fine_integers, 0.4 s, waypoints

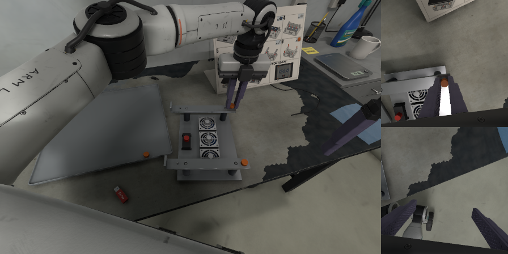R 392 -295 168, 0 0 -100, 0 -100 0, 128. L 569 -19 88, -1 0 -100, 25 -97 0, 17. Base. Head 15 52. Camera 143 19 469, 60 16 -78, 25 -97 0
39203,-29499,16752,-31413,1,1,12800,56875,-1886,8759,31161,3989,-116,1679,0,0,0,2534,9008

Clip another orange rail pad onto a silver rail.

39198,-29493,16759,-31414,-1,0,12800,56942,-1920,8485,31153,4006,-72,0,-19,-1,0,2520,9002
